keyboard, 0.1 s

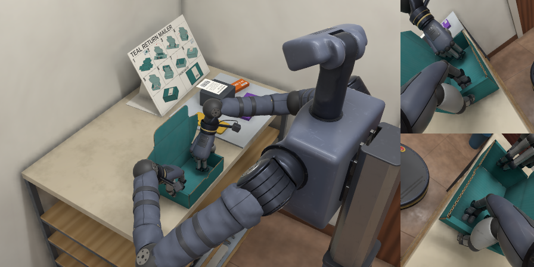R 33 1140 1210, 15 96 24, -52 28 -81, 26, tips 15 23 124, 23 64 123, 6 66 123, -10 41 65, -22 40 59. L -78 1110 1042, 5 100 8, -55 9 -83, 11, tips 15 -35 123, 23 -61 126, 7 -61 124, -10 -42 57, -22 -41 52. Base. Camera 1980, 0 64 77, 100 0 0

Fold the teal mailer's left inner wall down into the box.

R> z4 L> k2 j1 x11
